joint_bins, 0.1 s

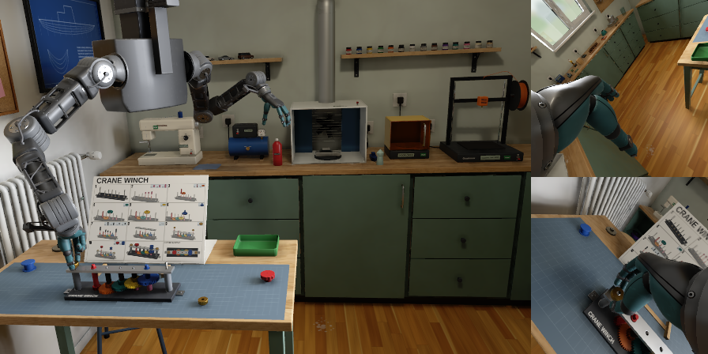R joints -4 59 -12 70 80 -100 -155, 270 -565 101, 0 0 -100, -77 64 0, 33, tips 15 23 124, 24 71 126, 7 71 125, -10 40 66. L joints -39 28 50 144 56 -82 -1, 303 439 354, 0 0 -100, -100 0 0, 96, tips 15 12 123, 21 -106 124, 4 -106 125, -13 -107 122. Torso joints 569. Base. Camera 1409 -1138 660, -57 77 -28, 81 58 -5

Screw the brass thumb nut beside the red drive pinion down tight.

128 128 128 128 128 128 128 68 128 132 128 128 123 128 128 124 128 128 128 128 128 128 128 128 128 128 128 255 128 128 128 128 128 128 128 128 128 128 128 128 128 128 128 128
